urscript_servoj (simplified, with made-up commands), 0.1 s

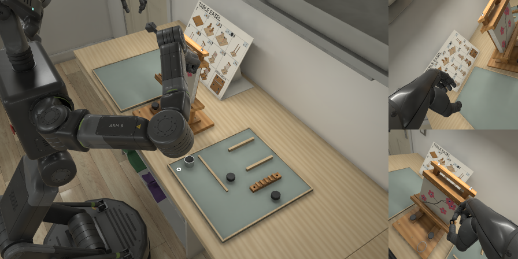R joints 106 50 -81 110 91 -75 51, 446 -127 1163, -15 19 -97, 95 29 -9, 3, tips 17 34 106, 19 59 108, 7 45 65, -10 42 58, -22 41 52. L joints 116 66 -91 90 103 -75 -4, 497 343 1191, 0 0 -100, -87 50 0, 37, tips 15 -21 124, 21 -73 125, 4 -73 125, -12 -73 122, -27 -75 109. Torso joints 328. Base. Camera -40 -1010 1887, 37 61 -70, 85 -53 0
right: servoj([1.8573, 0.8691, -1.4116, 1.9285, 1.5908, -1.3145, 0.8978])
right: rq_move(247)
right: set_thumb([0.017, 0.034, 0.106])
right: set_index([0.019, 0.059, 0.108])
right: set_middle([0.007, 0.045, 0.065])
right: set_ring([-0.010, 0.042, 0.058])
right: set_little([-0.022, 0.041, 0.052])
left: servoj([2.0260, 1.1512, -1.5920, 1.5770, 1.7962, -1.3012, -0.0643])
left: rq_move(157)
left: set_thumb([0.015, -0.021, 0.124])
left: set_index([0.021, -0.073, 0.125])
left: set_middle([0.004, -0.073, 0.125])
left: set_ring([-0.012, -0.073, 0.122])
left: set_little([-0.027, -0.075, 0.109])
set_torso([0.328])
set_base([0.000, 0.000, 0.0000])

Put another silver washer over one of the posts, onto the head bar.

right: servoj([1.9779, 0.6001, -1.4540, 1.7283, 1.5802, -1.5130, 1.1091])
right: rq_move(255)
right: set_thumb([0.018, 0.037, 0.105])
right: set_index([0.019, 0.055, 0.106])
right: set_little([-0.021, 0.040, 0.053])
left: set_index([0.021, -0.072, 0.125])
left: set_ring([-0.012, -0.074, 0.122])
left: set_little([-0.028, -0.075, 0.109])
